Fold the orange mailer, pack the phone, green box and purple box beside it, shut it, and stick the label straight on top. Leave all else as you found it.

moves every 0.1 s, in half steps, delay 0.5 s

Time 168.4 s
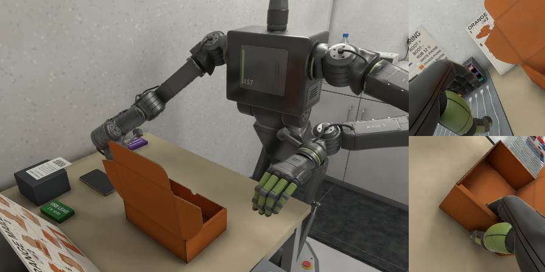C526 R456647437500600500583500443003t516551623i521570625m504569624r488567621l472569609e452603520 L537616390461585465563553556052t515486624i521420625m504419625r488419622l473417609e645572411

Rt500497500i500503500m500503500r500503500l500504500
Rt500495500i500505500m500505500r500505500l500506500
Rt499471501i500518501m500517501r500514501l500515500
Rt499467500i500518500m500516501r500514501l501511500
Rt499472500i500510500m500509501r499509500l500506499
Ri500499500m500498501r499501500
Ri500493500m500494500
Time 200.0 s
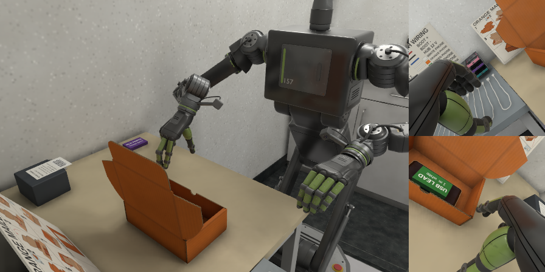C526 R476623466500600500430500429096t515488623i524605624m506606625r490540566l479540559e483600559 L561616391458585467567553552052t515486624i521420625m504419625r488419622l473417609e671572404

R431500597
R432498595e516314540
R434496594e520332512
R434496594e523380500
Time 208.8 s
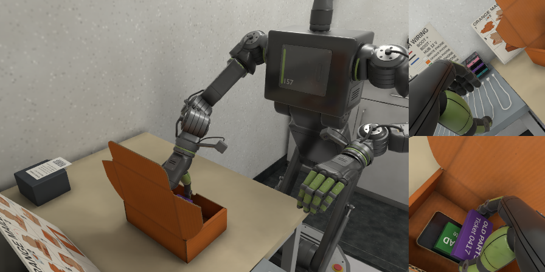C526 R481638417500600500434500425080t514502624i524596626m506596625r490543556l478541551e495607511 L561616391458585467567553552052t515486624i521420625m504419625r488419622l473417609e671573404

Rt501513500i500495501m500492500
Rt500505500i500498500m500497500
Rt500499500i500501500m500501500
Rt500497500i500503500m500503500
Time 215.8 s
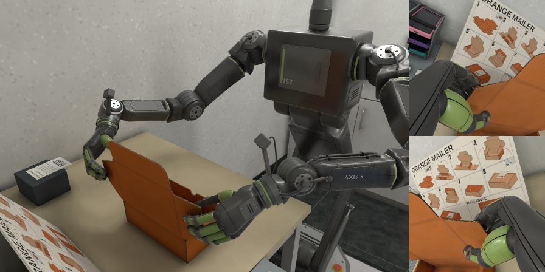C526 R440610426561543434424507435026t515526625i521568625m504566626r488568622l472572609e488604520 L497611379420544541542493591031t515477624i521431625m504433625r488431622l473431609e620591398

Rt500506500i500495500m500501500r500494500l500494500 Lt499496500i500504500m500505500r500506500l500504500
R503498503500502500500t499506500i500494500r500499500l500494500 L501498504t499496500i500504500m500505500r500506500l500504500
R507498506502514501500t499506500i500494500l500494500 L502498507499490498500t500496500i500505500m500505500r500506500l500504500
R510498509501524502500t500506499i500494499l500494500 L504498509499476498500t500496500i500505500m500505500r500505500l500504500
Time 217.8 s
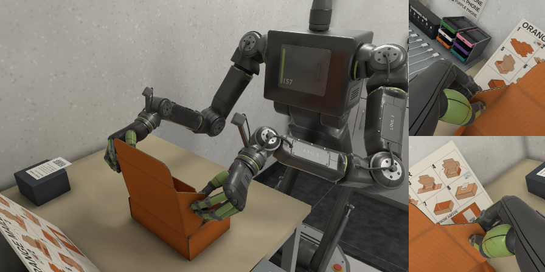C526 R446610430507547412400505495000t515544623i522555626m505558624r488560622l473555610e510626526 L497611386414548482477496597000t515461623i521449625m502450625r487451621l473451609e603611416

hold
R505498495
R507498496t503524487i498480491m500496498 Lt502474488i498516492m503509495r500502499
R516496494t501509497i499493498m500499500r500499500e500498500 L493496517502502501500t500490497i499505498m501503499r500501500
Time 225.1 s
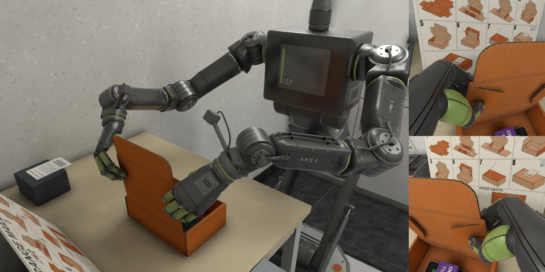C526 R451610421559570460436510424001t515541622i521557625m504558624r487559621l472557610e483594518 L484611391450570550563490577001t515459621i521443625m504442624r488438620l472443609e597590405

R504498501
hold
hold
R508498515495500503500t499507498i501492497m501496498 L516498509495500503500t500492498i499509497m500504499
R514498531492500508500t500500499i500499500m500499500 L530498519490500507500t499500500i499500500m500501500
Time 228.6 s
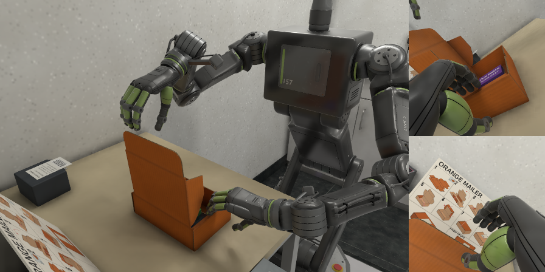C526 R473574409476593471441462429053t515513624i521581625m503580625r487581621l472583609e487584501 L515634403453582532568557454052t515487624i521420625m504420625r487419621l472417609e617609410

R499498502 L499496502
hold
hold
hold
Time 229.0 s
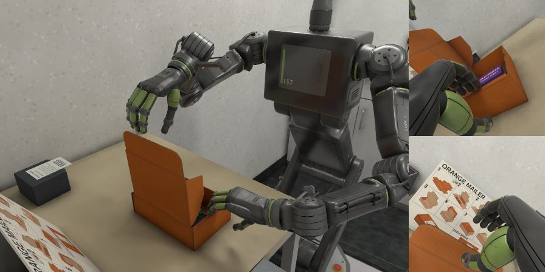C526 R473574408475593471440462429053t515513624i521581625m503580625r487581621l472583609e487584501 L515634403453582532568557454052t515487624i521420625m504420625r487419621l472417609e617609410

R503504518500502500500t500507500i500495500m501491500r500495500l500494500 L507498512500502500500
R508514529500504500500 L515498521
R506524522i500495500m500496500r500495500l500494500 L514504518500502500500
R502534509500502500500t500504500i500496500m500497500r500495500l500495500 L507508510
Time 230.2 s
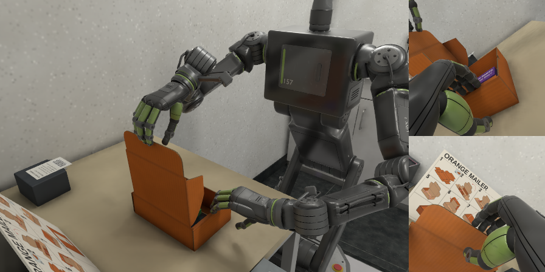C526 R474585412475593472439462430037t515521624i521574625m504573625r487572621l472573609e487592506 L518636406453582533567558453053t515487624i521420625m504418625r487419621l472417609e620611411

Ri500503500 L499508502499500498500
R497498503
hold
Lm500504500
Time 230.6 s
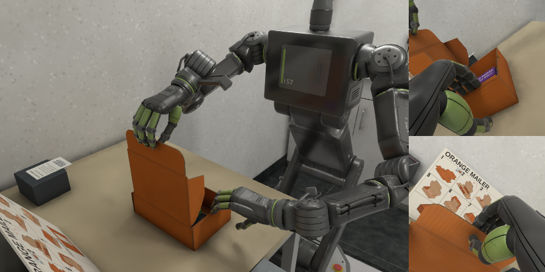C526 R474585412475593472439462430024t515530623i521568625m504570625r487572621l472573609e487592506 L518636406452581533567558453053t515487624i521420625m504418625r487419621l472417609e620611411

hold
hold
Rt500505500i500496500m500494500r500495500l500494500
hold
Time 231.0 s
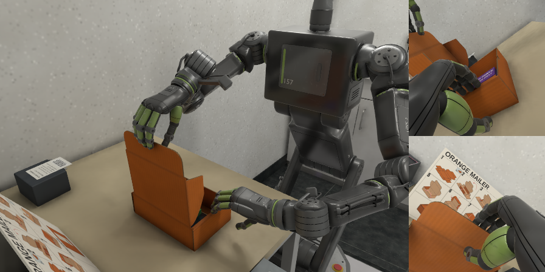C526 R474585412475593472439462430034t515523624i521571625m504571626r487572621l472573609e487591506 L518636406452581533566558453053t515487624i521420625m504418625r487419621l472417609e620611411

Rt500505500i500496500m500494499r500495500l500495500 Lm499505500
Rt500504500i500495500m500494499r500495500l501495500
Rt500504500m500495500r500495500l501495500
Rt500504500i500495500m500495500r500495500l500495500 Lm499505501
Rt500504500i500495500m500495500r500495500l500495500
Rt500504500i500495500m500495500r500495500l500501500
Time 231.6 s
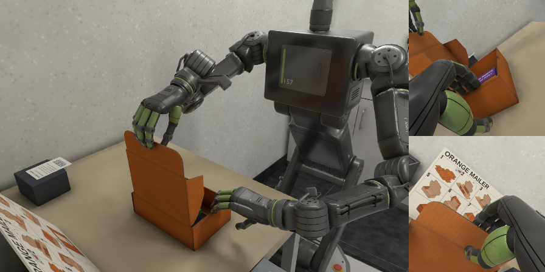C526 R473585412475593472439462430024t515527624i521567625m504566626r487567622l472568609e487591506 L518636406452581533566558453053t515487624i521420625m504419625r487419621l472417609e620611411

Rt500504500i500495500m500495500r500495500
Rt500504500i500495500m500495500r500495500
Rt500504500i500495500m500494500r500495500
Rt500504500i500495500r500494500 Lm500505500
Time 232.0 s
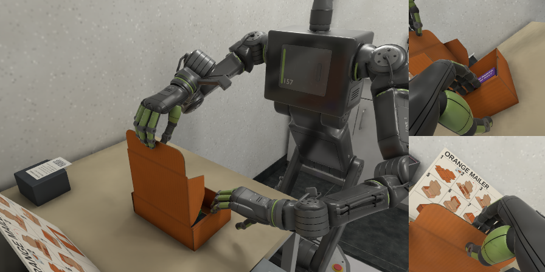C526 R473585412475593472439462430015t515531624i521562625m504560625r487562622l472563609e487591506 L518636407452581533566559453053t515487624i521420625m504419625r487419621l472417609e620611411

Rt500504500i500495500m500499499
Rt500507497i500496498m500497498r500498499
Rt502522491i499490495m500494496r501495498l500499500
Rt504534482i499484491m501490495r501494497
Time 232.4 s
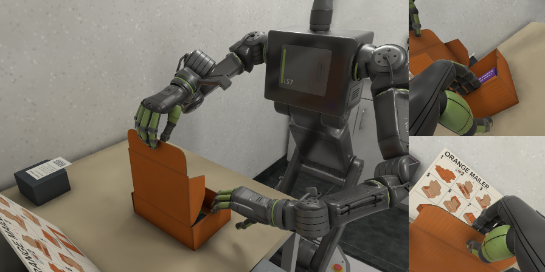C526 R473585412475593472439462430005t515536624i521556626m504555626r487556622l473564609e487591506 L518636407452581533566559453053t515487624i521420625m504419626r487419621l472417609e620611411

Rt505535480i499482491m501489494l500498500 Lm499505499
Rt505535481r501493497
Rm501488494l501498500
Rt505533482l501498500
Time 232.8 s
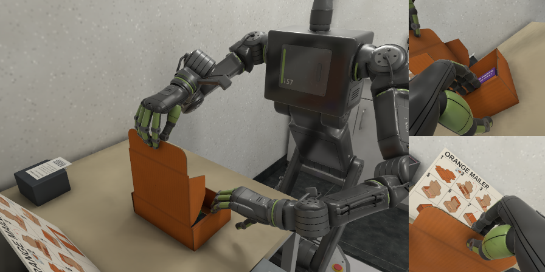C526 R473585412475593472439462430000t515537624i521552625m504553625r487554622l472564609e487591506 L518636406452581533566559453053t515487624i521420625m504419626r487419621l472417609e620611411

hold
Lm500505500
Rl500499500
hold
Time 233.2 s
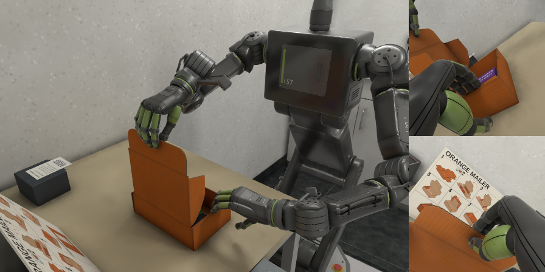C526 R473585412475593472439462430000t515540623i520552625m505552625r487554622l472562609e487592506 L518636407452581533566559453052t515487624i521420625m504419625r487419621l472417609e619611411

hold
Rr502492497l500498500
R505498505495500505500e495502511
R509500511484500512500
R513502514479502517500 Lm500505500
R512504516476502518500t505534481m497487493r501492496l500498499 Lm500505501
R513506514476500518500
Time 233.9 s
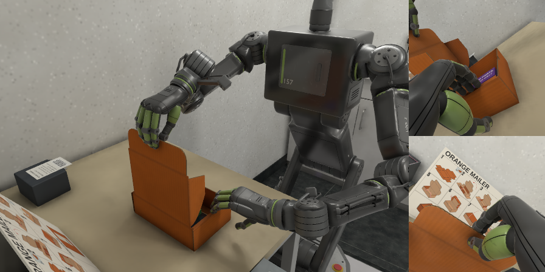C526 R473585412475593472439462430000t515540623i520552625m508552625r487553622l473560609e487591506 L517636407452581533566559453052t515487624i521420625m504420625r487419621l472417609e619611411

R513508514476500518500
R513510514476502518500
R513512514478502519500 Lm499506500
R513516514478502519500m498488493l502498500
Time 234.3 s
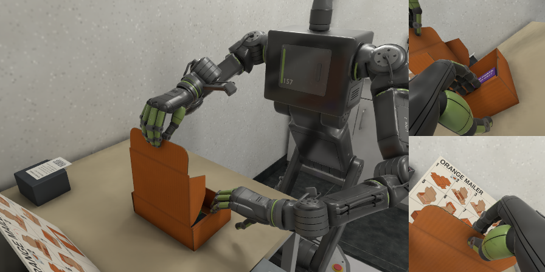C526 R475586414464584460445446436000t515540623i520552625m507552625r488553622l472559609e487597513 L517636407452581533566558453053t515487624i521420625m504419625r487419621l472417609e620611411

R511522513476502518500
R509526513476502518500
R507532512477502516500t506533482m503491495e521536537
R506540510479502517500 Lm500506499
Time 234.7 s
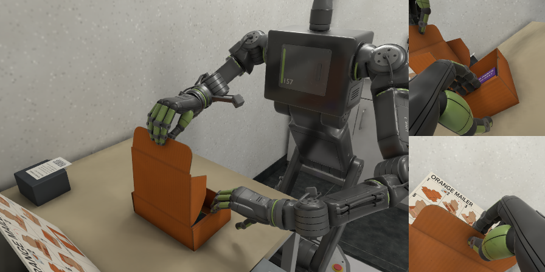C526 R478586417451568445456427448000t515540623i520552625m506552626r488554622l472559609e489605521 L518636407452581533566559453052t515487624i521420625m504420626r487419621l472417609e619611411

R502546507479502517500
R501550504479502517500t506531483m502488494r501491495l500497499 Lm501506499
R501552502479502515500
R499542502484500512500
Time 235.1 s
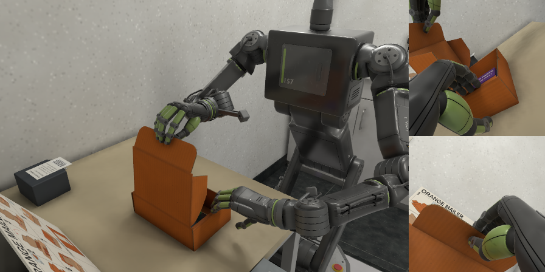C526 R480588419444551435467414461000t515541623i520553625m501553626r487554622l473560610e493612529 L518636407452581533566559453053t515487624i521420625m503419626r487419621l472417609e619611411

R498526499493500504500r501494497
hold
Lm500505500
hold
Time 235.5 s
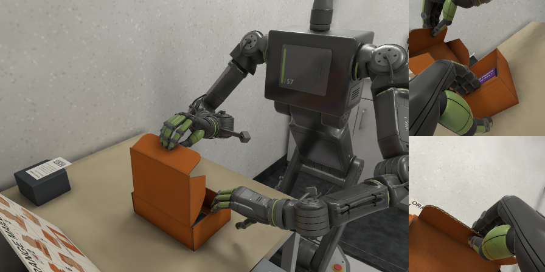C526 R481595421437531429480405476000t515541623i520552625m502553625r487552621l473556609e499620534 L518636407452581533566559453052t515487624i521420625m504420625r487419621l472417609e619611411

R500498500500500500500
Rt505533482r501496498
Lm500505500
R498506499
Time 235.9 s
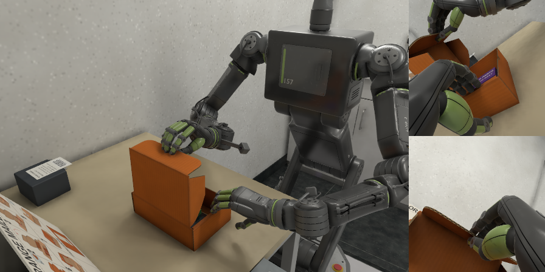C526 R481597421436526427483403480000t515540623i520552625m502553625r487552621l473556608e500621535 L517636407452581533566559453052t515487624i521420625m504420625r487419621l472417609e619611411

R500498500500500500500 Lm500504500
hold
hold
R500504500
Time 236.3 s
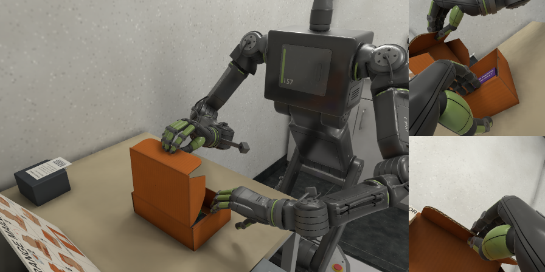C526 R482596421436525427484403480000t515540623i520552625m502552625r488552621l473556608e500621535 L517636407452581533566559453052t515487624i521420625m504420625r487419621l472417609e619611411

hold
Rt502518493i500491497m501494498r500498499
Rt501500500i500499500m500499500r500499500
Rt500498500i500502500m500502500r500502500l500502500
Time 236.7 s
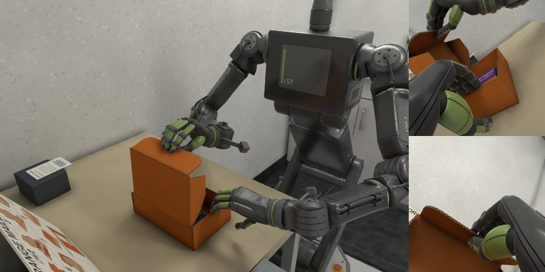C526 R482595421437524427485403480000t515540623i520552625m502552625r488552621l473556608e500620536 L517636407452581533566558453053t515487624i521420625m504419625r487419621l472417609e619611411

Rt500496499i500504499m500504499r500504500l500505500
Rt500490500i500511500m499510500r500510500l500508500
Rt500478501i500520500m500521500r500523500l499516502 Lm499505500
Rt500469501i500536498m500536497r499537498l499531500
Rt500472500i501540496m501536496r500534498l500527499
Rt500482500i501520499m503520499r501519499l501520495
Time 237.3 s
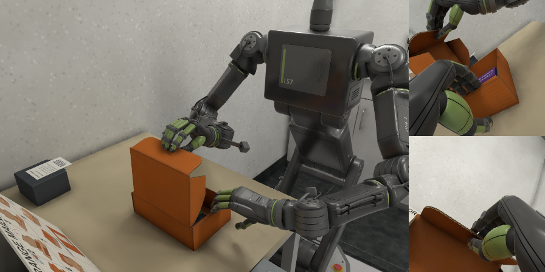C526 R482595421437525427485403480002t515538623i520555625m502555625r487555621l473558608e500621536 L517636406452581533566558453053t515487624i521420625m504419625r487419621l472417609e619611411

Ri501503501m502504501r501504501l501508497 Lm500506500
Ri500494502m501497502r500498502l500503499
hold
Ri500497501m500497501
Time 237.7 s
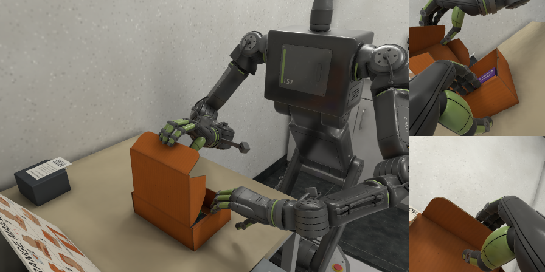C526 R482596421437525427485403480067t515508625i520591624m502590624r487591620l472588609e500621536 L518636407452581533566559453053t515487624i521420625m504419625r487419621l472417609e619611411

Ri500497501m500497501r500499500
R498496499507502490500
R494490498520502479500i500497501m501497501
R495482496528500475500
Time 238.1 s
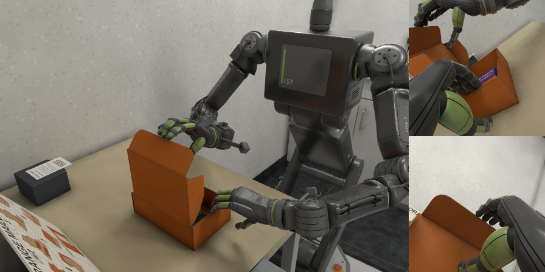C526 R482596421436525427485403480080t515500625i521595625m504595625r487595622l473595607e500621536 L518636407452581533566559453053t515487624i521420625m504419625r487419621l472417609e619611411

R496476499530500475500
R500474500527500476500m500500499e469466469
R501476498527500476500i500501499
R497486495530500475500m499502499
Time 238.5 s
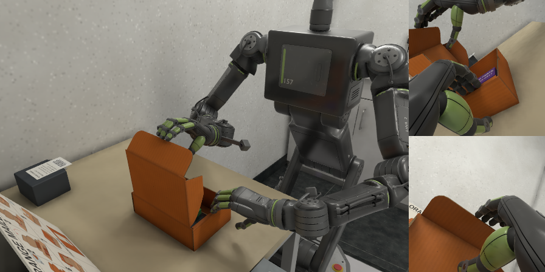C526 R481595421438535430477406474079t515500625i521594625m504594626r487594622l473595607e500620534 L518636407452581533566559453053t515487624i521420625m504419625r487419621l472417609e619611411

R498494493530498475500
R497502495527498476500i500501500
R495504495527500476500
R496508493530500475500
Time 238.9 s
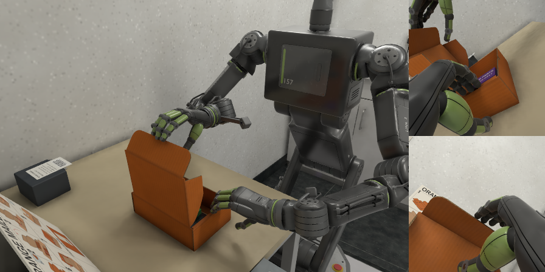C526 R481591420448563442458422453077t515500625i521592626m505592625r487594622l473595607e494613528 L517636407452581533566559453052t515487624i521420625m504419625r487419621l472417609e619611411

R496510493530500475500
R496514493527500476500
R493516494527500476500
R493518494527500476500
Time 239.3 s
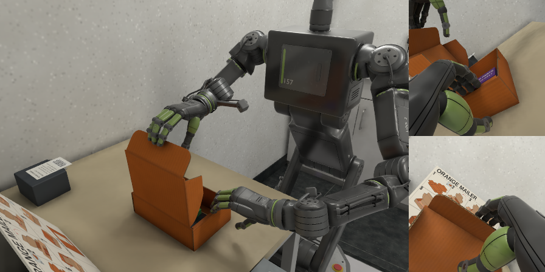C526 R480593420461580455447441439078t515500625i521593625m504593625r487594622l473595607e491607519 L517636407452581533566559453052t515487624i521420625m504419625r487419621l472417609e619611411

R493520494527500476500
R495518495522500481500
hold
R499498502502500499500e496492499 Lm499506499
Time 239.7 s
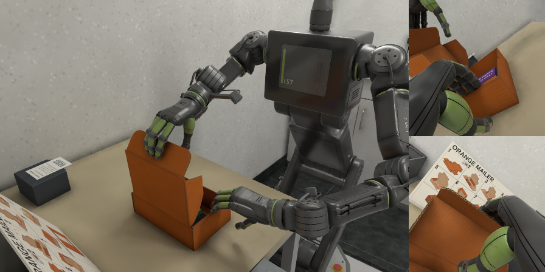C526 R480597418478594475438466429078t515500625i521593625m504594625r487594622l473595607e490601511 L517636407452581533566559453052t515487624i521420625m504419625r487419621l472417609e619611411

hold
hold
hold
R518502524
